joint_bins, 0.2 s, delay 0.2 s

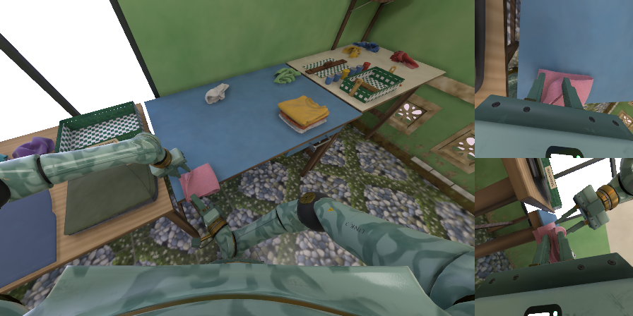R joints 49 -5 -129 70 -37 -84 -110, 358 162 794, 73 69 1, 6 -8 100, 17. L joints 65 52 -87 102 83 -66 -79, 464 222 813, 17 -23 -96, 46 -84 28, 34. Torso joints 344. Base. Head 0 54. Camera 137 0 1370, 58 0 -81, 0 -100 0

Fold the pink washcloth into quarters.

127 131 128 134 128 124 125 65 134 129 124 131 134 111 136 85 128 128 128 128 128 128
